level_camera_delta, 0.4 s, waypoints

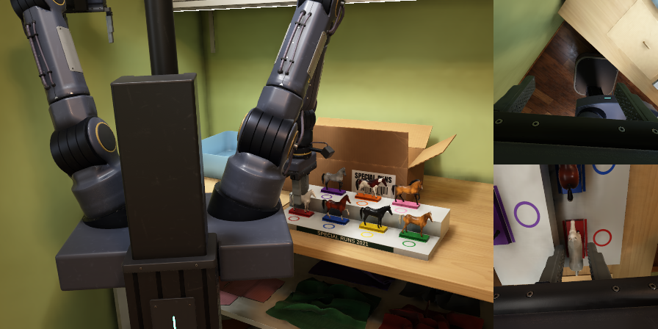R 128 502 1278, 1 100 1, -55 2 -83, 31. L -447 61 1437, 0 100 0, 100 0 4, 110. Base. Camera 565, -1 30 95, 100 4 0

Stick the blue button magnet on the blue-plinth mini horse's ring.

R515391505500470499500 L500500499500500500500 B500500500
